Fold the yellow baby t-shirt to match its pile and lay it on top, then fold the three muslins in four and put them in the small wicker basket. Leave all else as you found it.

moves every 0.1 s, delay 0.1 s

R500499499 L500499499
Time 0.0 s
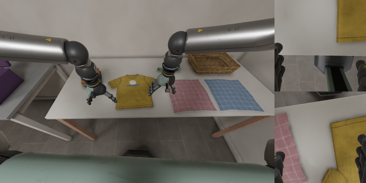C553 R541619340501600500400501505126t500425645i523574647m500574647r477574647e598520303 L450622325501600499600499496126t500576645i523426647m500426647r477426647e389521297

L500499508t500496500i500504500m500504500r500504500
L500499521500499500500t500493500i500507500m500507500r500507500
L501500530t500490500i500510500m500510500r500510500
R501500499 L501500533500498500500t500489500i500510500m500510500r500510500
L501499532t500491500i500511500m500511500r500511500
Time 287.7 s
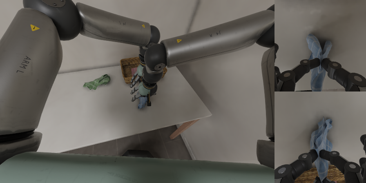C553 R514615331498597525400500493000t500487644i523578645m500505644r477580644e582517308 L512615356500600499600500507000t500511643i523420645m500493644r477416643e454516315

Rr500498501 L499493499
hold
hold
hold
R499499498501500500500
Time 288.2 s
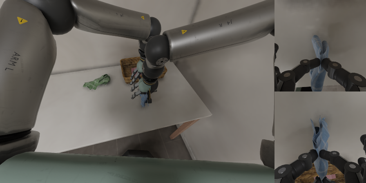C553 R514610331498597525400500493000t500487644i523578645m500505644r477578645e582512305 L512610356500600500600500507000t500511643i523420645m500493644r477416643e454513313

L500499498
L500499498
hold
hold
hold
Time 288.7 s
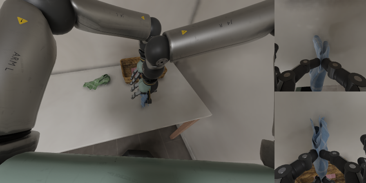C553 R514610331498597526400500493000t500487644i523578645m500505644r477578645e582512305 L512610356500600500600500507000t500511643i523420645m500493644r477416643e454513313

hold
hold
hold
hold
hold
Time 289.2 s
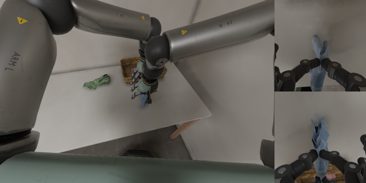C553 R514610331498597526400500493000t500487644i523578645m500505644r477578645e582512305 L512610356500600500600500507000t500511643i523420645m500493644r477416643e454513313

hold
hold
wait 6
R486490503501498500500 L484490502502498500500
R471482506502496500500 L468482505503497501500
R464478506503496500500 L460478505502496500500
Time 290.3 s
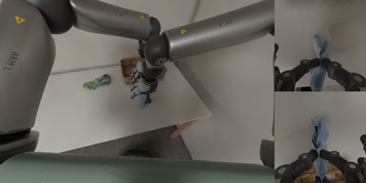C553 R512609332498596526400500492000t500487644i523577645m500505644r477578645e580511305 L510609356500600501600500508000t500511643i523420645m500493644r477416643e450511313

R464478506503496500500 L459478506502495500500
R465478507503495501500 L461478506503495501500
R467480507503495501500e474490497 L464480506503496501500
R468479507503495501500 L465479507502496501500
R468479506503496501500 L464479506502496501500
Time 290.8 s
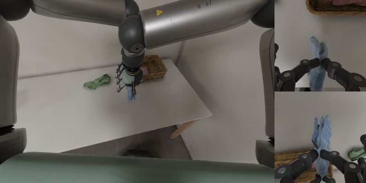C553 R493597336495595531401500483000t500487644i523577645m500505644r477578645e566505305 L489597360499600506599500516000t500511643i523420645m500493644r477416643e434504309

R467479506503496501500 L463479506503496501500
R467479506503495501500 L463478506503496501500
R467479507503495500500 L463478506503495501500e482490487
R470480506503496500500 L467481505502495500500e484491488
R482487503 L481488503
